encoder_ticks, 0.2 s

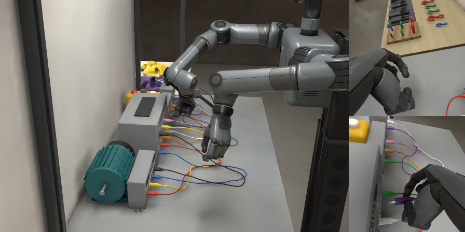R joints 88 28 -94 75 -98 95 7, 543 -46 101, 37 4 -93, -42 -88 -21, 0, tips 14 34 107, 25 55 109, 6 46 63, -14 44 56. L joints 106 122 -116 123 -115 82 -42, 410 471 203, 37 -6 -93, 28 -94 17, 10, tips 17 -28 108, 26 -65 109, 6 -44 75, -13 -41 67. Torso joints 729. Base. Camera 388 1640 847, 9 -91 -40, -99 -11 1
3054,2371,973,2900,932,3133,2132,0,14,34,107,25,55,109,6,46,63,-14,44,56,3253,3431,725,3449,736,2980,1573,10,17,-28,108,26,-65,109,6,-44,75,-13,-41,67,729,0,0,2048

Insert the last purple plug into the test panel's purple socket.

3050,2364,976,2879,940,3140,2144,0,19,46,102,24,43,103,6,46,63,-14,43,55,3253,3430,725,3448,736,2979,1573,10,17,-27,108,25,-65,109,6,-43,75,-13,-41,67,729,0,0,2048
